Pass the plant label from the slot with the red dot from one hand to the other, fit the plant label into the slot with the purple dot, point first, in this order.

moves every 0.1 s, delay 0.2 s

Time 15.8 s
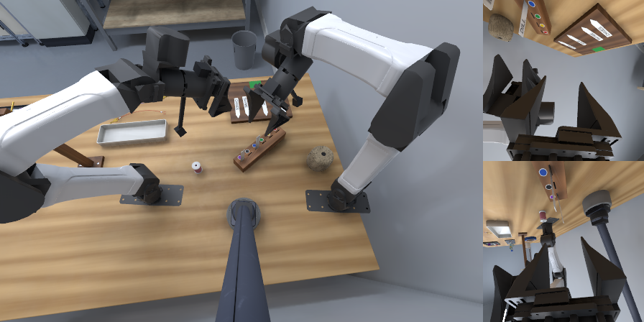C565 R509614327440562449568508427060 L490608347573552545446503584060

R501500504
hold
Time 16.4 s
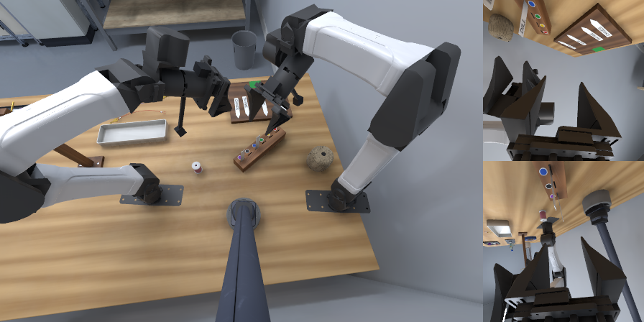C565 R509614328440562450568508428060 L490608347573552545446503584060

hold
hold
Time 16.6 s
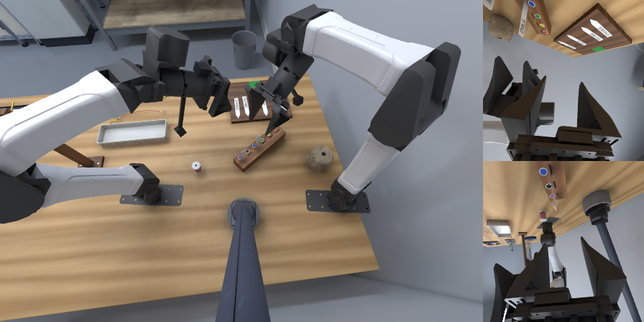C565 R509614328440562450568508428060 L490608347573552545446503584060

hold
hold
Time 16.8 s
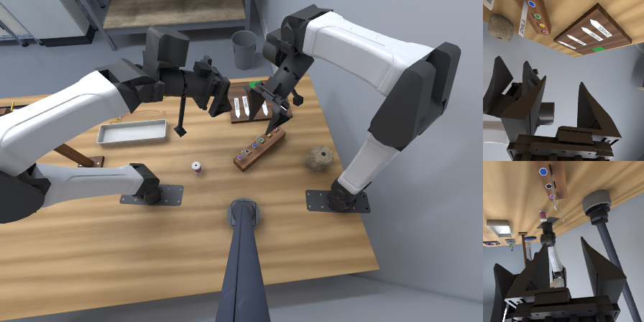C565 R509614328440562450568508428060 L490608347573552545446503584060

done
